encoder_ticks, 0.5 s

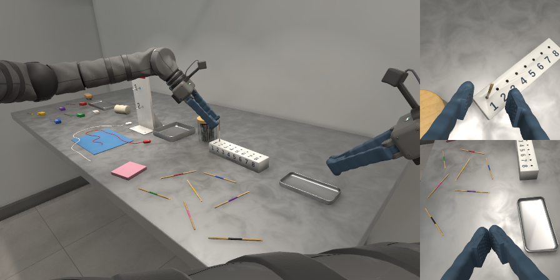R joints 69 25 -48 50 -114 114 -117, 661 -135 142, -13 75 -64, 99 17 0, 0. L joints 71 48 -66 70 -107 71 -51, 732 312 113, 45 -43 -78, -71 -70 -2, 43. Camera 189 -329 399, 58 71 -39, 76 -65 -5
2829,2336,1507,2615,746,3350,712,0,2853,2595,1301,2841,835,2851,1464,43

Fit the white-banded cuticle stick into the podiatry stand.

2829,2335,1507,2615,746,3350,712,0,2919,2679,1307,2924,840,2943,1466,50
